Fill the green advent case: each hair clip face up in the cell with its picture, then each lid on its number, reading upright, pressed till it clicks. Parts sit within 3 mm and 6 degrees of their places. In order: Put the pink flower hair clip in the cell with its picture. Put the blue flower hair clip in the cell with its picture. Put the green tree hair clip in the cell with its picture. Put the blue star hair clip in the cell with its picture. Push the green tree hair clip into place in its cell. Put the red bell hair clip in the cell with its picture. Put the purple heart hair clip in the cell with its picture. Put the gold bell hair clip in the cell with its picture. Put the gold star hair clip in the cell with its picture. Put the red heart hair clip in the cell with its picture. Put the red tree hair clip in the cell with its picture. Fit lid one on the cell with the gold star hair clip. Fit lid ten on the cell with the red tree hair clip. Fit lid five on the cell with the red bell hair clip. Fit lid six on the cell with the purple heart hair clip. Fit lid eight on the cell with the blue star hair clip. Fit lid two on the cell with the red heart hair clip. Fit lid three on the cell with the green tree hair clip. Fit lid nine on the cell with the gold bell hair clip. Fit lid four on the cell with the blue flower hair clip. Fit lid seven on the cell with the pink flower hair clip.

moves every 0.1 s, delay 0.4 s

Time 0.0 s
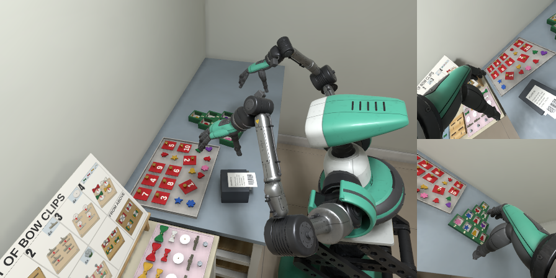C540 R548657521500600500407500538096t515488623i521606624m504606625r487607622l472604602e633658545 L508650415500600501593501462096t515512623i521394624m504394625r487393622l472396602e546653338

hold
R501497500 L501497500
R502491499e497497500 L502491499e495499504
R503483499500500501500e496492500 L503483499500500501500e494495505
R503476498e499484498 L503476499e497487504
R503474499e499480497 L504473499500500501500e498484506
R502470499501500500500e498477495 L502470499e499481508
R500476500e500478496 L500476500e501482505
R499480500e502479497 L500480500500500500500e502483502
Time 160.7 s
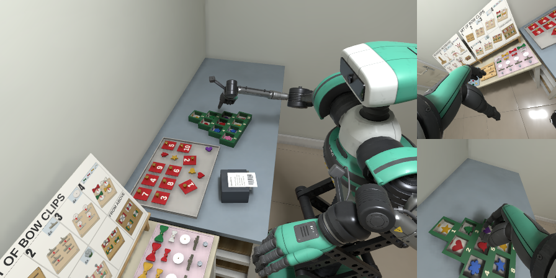C540 R513700554463592515539501592004t515533624i516560625m506544575r490540566l478539560e604675529 L540642320500600500600500500096t515512623i521394624m504394625r487393622l472396602e632630287

B476454536
B477457534
B479460531
B481463528
B483468524
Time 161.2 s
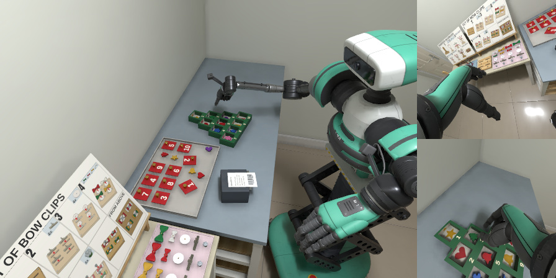C540 R508700562461592510528501596004t515533624i516560625m506544575r490540566l478539560e601675548 L565642334500600500599500512096t515512623i521394624m504394625r487393622l472396602e660630312

B485474520
B489480516
B493486511
hold
hold
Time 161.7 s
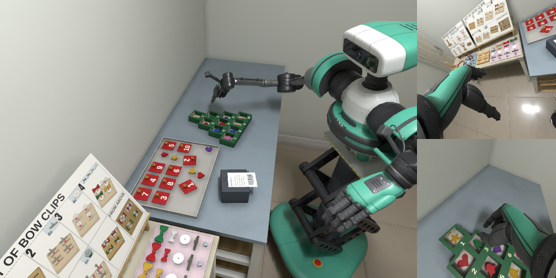C540 R503701568460592506518501598004t515533624i516560625m506544575r490540566l478539560e597675565 L583642347500600500597500522096t515512623i521394624m504394625r487393622l472396602e681630336

hold
hold
hold
hold
hold
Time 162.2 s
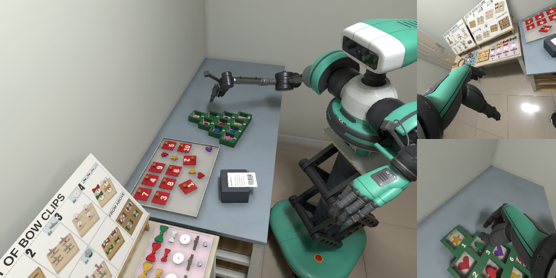C540 R502701569460592505515501599004t515533624i516560625m506544575r490540566l478539560e596675569 L587642350500600500597500525096t515512623i521394624m504394625r487393622l472396602e687630344

hold
hold
hold
hold
R500500497500498500500t500496500i500504500
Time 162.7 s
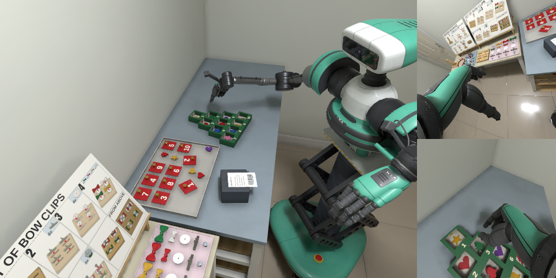C540 R502701569460592505515501599004t515533624i516560625m506544575r490540566l478539560e596675569 L588642350500600500597500525096t515512623i521394624m504394625r487393622l472396602e687630344

R499501492500496500500
R499502484500492500500
R498503476500488501500
R498504469500485501500
R498505463500482500500
R497505461500480500500
